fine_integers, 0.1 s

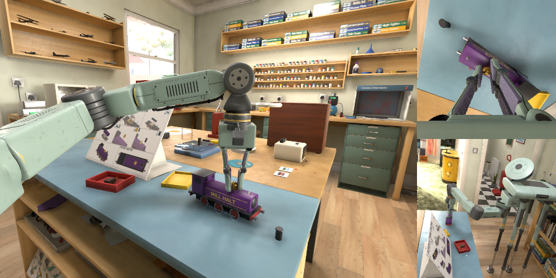R 696 -92 87, 0 0 -100, -50 87 0, 15. Base. Camera 258 -315 294, 80 56 -20, 57 -82 2
69622,-9235,8685,-8086,30326,-53,1502,0,0,0

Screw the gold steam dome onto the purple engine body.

69626,-9209,8296,-4702,31033,-71,5,0,0,1
